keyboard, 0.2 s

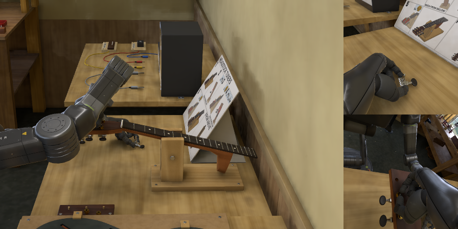R -243 672 1468, 0 100 0, -89 0 45, 1, tips 18 35 106, 18 57 107, 7 44 72, -10 40 64, -21 39 57. L -122 851 1744, 65 72 -25, -37 0 -93, 9, tips 15 -30 124, 15 -66 125, 6 -43 70, -10 -41 63, -21 -39 56. Base. Camera 865, 1 39 92, 100 -2 0

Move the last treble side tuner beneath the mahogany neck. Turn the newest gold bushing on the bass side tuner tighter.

R> d2 f1 s1 e25 x1 thumb 1 3 -1 index 1 -1 -1 middle 0 0 -1 ring 0 0 -2 little -1 0 -1 L> a5 r10 s9 e3 x9 middle 0 0 -1 little -1 0 -2
